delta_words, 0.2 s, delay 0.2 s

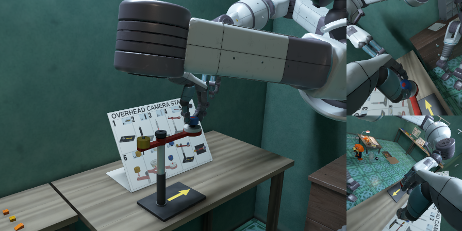R 149 283 1179, -1 100 0, -43 0 -90, 60, tips 21 18 153, 34 98 155, 9 98 154. L 71 336 1039, 0 100 -1, -71 0 -70, 31, tips 21 -29 153, 33 -79 155, 9 -81 154. Camera 627, 0 31 95, 100 -1 0

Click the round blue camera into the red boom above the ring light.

R right 0 open 1t500500500i500500500m500500500 L down 6 close 15t501483497i499508498m500508497
